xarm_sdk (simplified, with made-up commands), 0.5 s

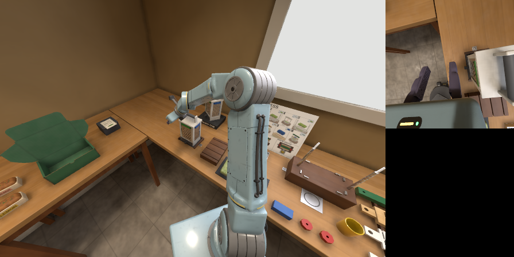R 636 83 250, 48 35 -80, 59 -81 1, 40. Base. Head -17 41. Camera 20 159 705, 72 -22 -66, -30 -95 0
arm.set_servo_cartesian([636.1, 82.9, 249.9, 179.6, -36.5, 36.2])
arm.set_gripper_position(470)
base.move(0.0, 0.0, 0.0)
head.move(-17.4, 41.2)

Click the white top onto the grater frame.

finish()
